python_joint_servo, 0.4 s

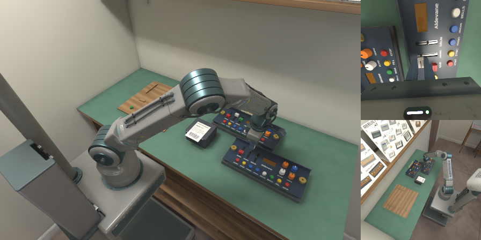R joints 62 49 33 90 -31 51 -107, 493 -366 87, 0 1 -100, -100 1 0, 12. Torso joints 597. Base. Camera -137 -483 820, 56 46 -69, 59 -81 -6
arm.servo_j([1.081, 0.861, 0.570, 1.573, -0.545, 0.883, -1.874])
arm.gripper.move(0.012)
torso.move(0.597)
base.move(0.000, 0.000, 0.000)

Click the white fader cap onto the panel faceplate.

arm.servo_j([1.079, 0.865, 0.566, 1.576, -0.550, 0.874, -1.870])
arm.gripper.move(0.000)
